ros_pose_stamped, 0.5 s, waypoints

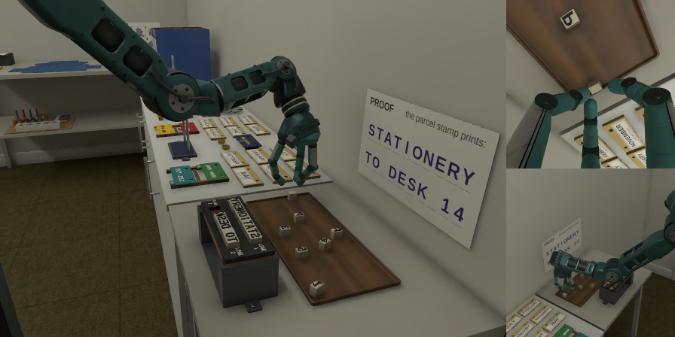R 576 104 795, -2 -1 -100, -45 89 0, 21, tips 0 -10 152, 30 17 153, -9 5 152. Base. Camera 236 -663 1173, 27 88 -39, 96 -29 0
pose: {position: {x: 0.5756, y: 0.1035, z: 0.7946}, orientation: {x: 0.232, y: -0.973, z: 0.001, w: 0.009}}
gripper: {position: 0.0206}
thumb: {thumb_x: 0.0000, thumb_y: -0.0105, thumb_z: 0.1522}
index: {index_x: 0.0302, index_y: 0.0174, index_z: 0.1526}
middle: {middle_x: -0.0091, middle_y: 0.0052, middle_z: 0.1519}
base: {forward: 0.0000, left: 0.0000, turn_left: 0.000}

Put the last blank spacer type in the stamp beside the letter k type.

pose: {position: {x: 0.5841, y: 0.1128, z: 0.7798}, orientation: {x: 0.231, y: -0.973, z: 0.000, w: 0.002}}
gripper: {position: 0.0204}
thumb: {thumb_x: 0.0000, thumb_y: -0.0101, thumb_z: 0.1523}
index: {index_x: 0.0304, index_y: 0.0174, index_z: 0.1526}
middle: {middle_x: -0.0093, middle_y: 0.0052, middle_z: 0.1521}
base: {forward: 0.0000, left: 0.0000, turn_left: 0.001}
